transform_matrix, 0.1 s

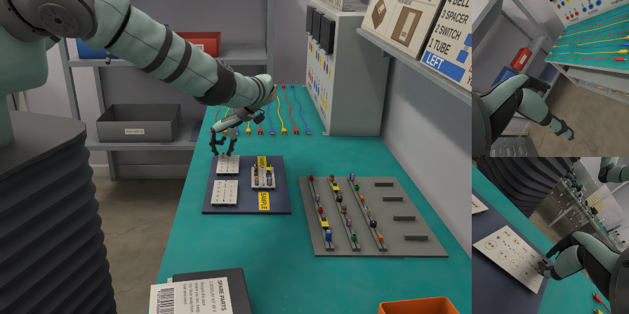R 473 -293 34, -2 4 -100, -33 94 4, 11, tips 13 23 105, 13 56 105, 5 37 62. L 554 82 255, 0 0 -100, -100 0 0, 81, tips 13 10 103, 18 -89 104, 3 -89 105. Base. Camera -493 -743 511, 84 35 -42, 38 -92 -2
right matrix: -0.944 -0.330 -0.025 0.473 -0.330 0.943 0.036 -0.293 0.011 0.042 -0.999 0.034; gripper: 0.011; thumb: 0.013 0.023 0.105; index: 0.013 0.056 0.105; middle: 0.005 0.037 0.062
left matrix: 0.001 -1.000 -0.003 0.554 -1.000 -0.001 0.002 0.082 -0.002 0.003 -1.000 0.255; gripper: 0.081; thumb: 0.013 0.010 0.103; index: 0.018 -0.089 0.104; middle: 0.003 -0.089 0.105
base: 0.000 0.000 0.000

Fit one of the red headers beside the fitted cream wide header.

right matrix: -0.947 -0.321 -0.025 0.473 -0.322 0.946 0.037 -0.294 0.012 0.043 -0.999 0.047; gripper: 0.012; thumb: 0.013 0.022 0.105
left matrix: 0.001 -1.000 -0.002 0.554 -1.000 -0.001 0.002 0.082 -0.002 0.002 -1.000 0.255
